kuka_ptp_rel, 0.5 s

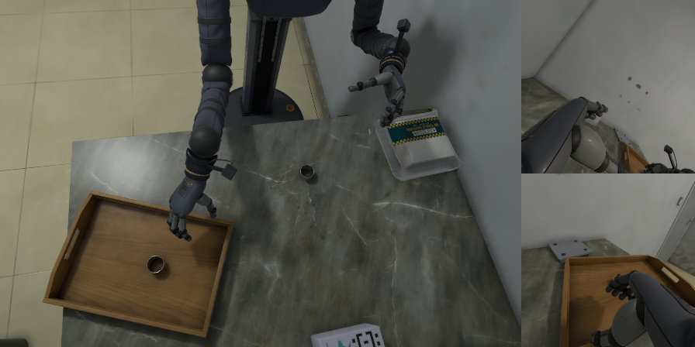R joints 34 1 9 85 163 69 -129, 705 -320 95, 44 20 -88, 58 -80 11, 69, tips 15 5 124, 21 88 125, 4 89 126, -13 89 122, -28 91 109. L joints -4 16 2 135 -133 39 -124, 486 127 264, 42 -90 -9, -89 -39 -23, 96, tips 15 12 123, 21 -106 124, 4 -106 125, -13 -107 122, -28 -104 102. Torso joints 777. Camera 887 -264 899, -35 14 -93, 14 99 9

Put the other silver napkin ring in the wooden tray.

R: PTP_REL {A1 -8.76, A2 -3.24, A3 -11.51, A4 14.16, A5 0.64, A6 6.84, A7 2.22}
